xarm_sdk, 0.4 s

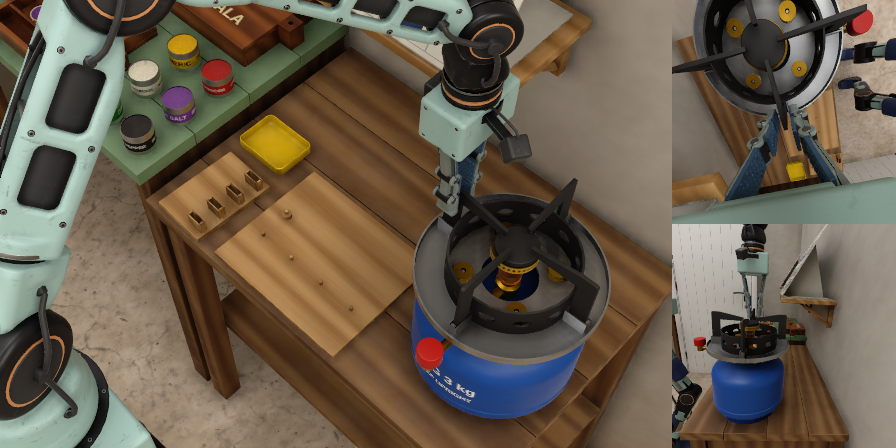R 550 -111 299, 0 0 -100, -100 -5 0, 18. Camera -5 -518 1214, 38 43 -82, 73 -68 -2
arm.set_servo_cartesian([550.1, -110.7, 299.4, -179.9, 0.0, -87.4])
arm.set_gripper_position(113)

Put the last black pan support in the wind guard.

arm.set_servo_cartesian([550.0, -110.7, 310.9, -179.9, -0.1, -87.4])
arm.set_gripper_position(117)
